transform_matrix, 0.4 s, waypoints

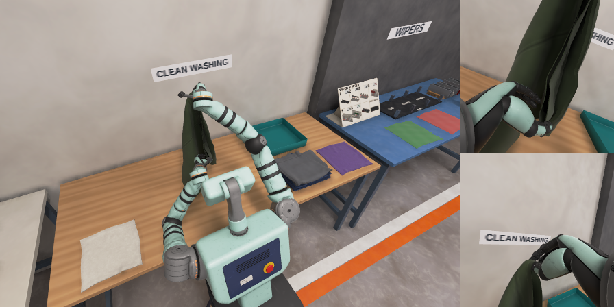R 650 -59 582, 75 19 -63, 56 -69 45, 0, tips 13 39 101, 19 47 105, 3 47 103. L 570 -65 251, 42 -81 -41, -89 -46 0, 39, tips 13 -15 104, 17 -65 105, 3 -67 105. Base. Camera -298 228 1064, 68 -33 -65, -45 -89 -2
right matrix: 0.353 0.562 0.748 0.650 0.693 -0.694 0.194 -0.059 0.628 0.450 -0.635 0.582; gripper: 0.000; thumb: 0.013 0.039 0.101; index: 0.019 0.047 0.105; middle: 0.003 0.047 0.103
left matrix: 0.186 -0.889 0.419 0.570 -0.365 -0.458 -0.810 -0.065 0.912 -0.002 -0.410 0.251; gripper: 0.039; thumb: 0.013 -0.015 0.104; index: 0.017 -0.065 0.105; middle: 0.003 -0.067 0.105
base: 0.000 0.000 0.000

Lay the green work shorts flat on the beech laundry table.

right matrix: 0.353 0.561 0.749 0.650 0.692 -0.695 0.195 -0.058 0.630 0.450 -0.633 0.582; thumb: 0.017 0.061 0.089; index: 0.017 0.028 0.095; middle: 0.003 0.040 0.100
left matrix: 0.185 -0.889 0.419 0.570 -0.365 -0.458 -0.811 -0.064 0.913 -0.003 -0.409 0.252; gripper: 0.021; thumb: 0.013 -0.029 0.101; index: 0.017 -0.055 0.104; middle: 0.003 -0.061 0.104
